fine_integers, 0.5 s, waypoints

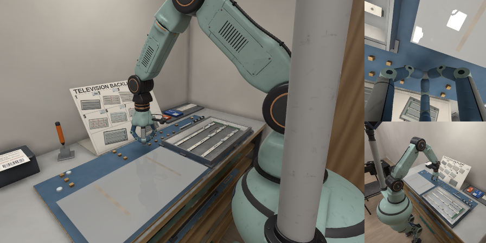R 487 35 50, 1 0 -100, 19 98 1, 11, tips 0 -13 132, 12 7 132, -12 6 132. Base. Camera -83 498 440, 58 -73 -37, -78 -62 1
48745,3514,5029,2995,31197,85,1090,0,-1311,13194,1227,683,13234,-1163,626,13228,0,0,0

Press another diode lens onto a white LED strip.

42864,-8933,5045,-152,31350,-11,0,0,-809,12888,342,194,12621,-357,146,12619,0,-18,1
